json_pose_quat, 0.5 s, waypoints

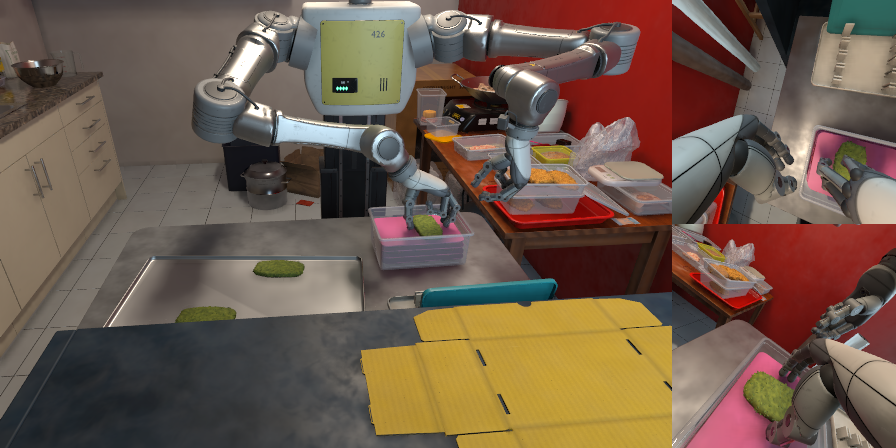R 463 129 82, 0 6 -100, -6 100 6, 67, tips 12 8 134, 26 91 136, 7 91 136, -11 44 67. L 462 245 163, -47 -55 -69, -39 -58 72, 16, tips 16 -35 135, 26 -67 135, 7 -67 136, -11 -44 71. Base. Camera 1420 -132 614, -87 4 -48, 5 100 -1
{"right": {"position": [0.463, 0.129, 0.082], "rotation": [0.000, 0.028, -0.999, -0.030], "gripper": 0.067, "thumb": [0.012, 0.008, 0.134], "index": [0.026, 0.091, 0.136], "middle": [0.007, 0.091, 0.136], "ring": [-0.011, 0.044, 0.067]}, "left": {"position": [0.462, 0.245, 0.163], "rotation": [0.361, 0.875, -0.285, -0.151], "gripper": 0.016, "thumb": [0.016, -0.035, 0.135], "index": [0.026, -0.067, 0.135], "middle": [0.007, -0.067, 0.136], "ring": [-0.011, -0.044, 0.071]}, "base": [0.000, 0.000, 0.000]}

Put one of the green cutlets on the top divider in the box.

{"right": {"position": [0.462, 0.129, 0.091], "rotation": [0.004, 0.025, -0.988, -0.150], "gripper": 0.040, "thumb": [0.014, 0.023, 0.134], "index": [0.026, 0.080, 0.135], "middle": [0.007, 0.079, 0.135], "ring": [-0.011, 0.044, 0.070]}}
